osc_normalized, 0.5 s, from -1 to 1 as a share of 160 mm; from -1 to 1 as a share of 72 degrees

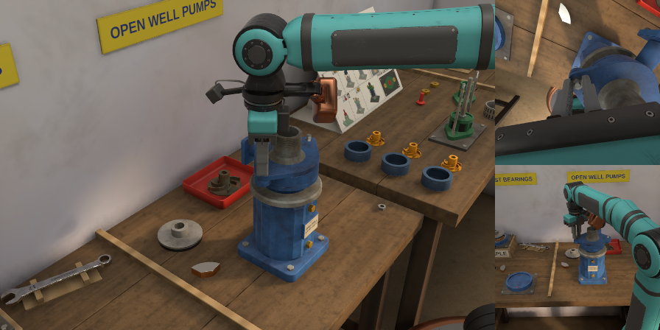R 553 23 994, 0 0 -100, 25 -97 0, 16. Camera 348 779 1480, 25 -81 -53, -96 -29 -1

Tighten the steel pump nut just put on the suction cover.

[0.006, 0.003, 0.000, 0.000, 0.000, 0.003, 0.49]
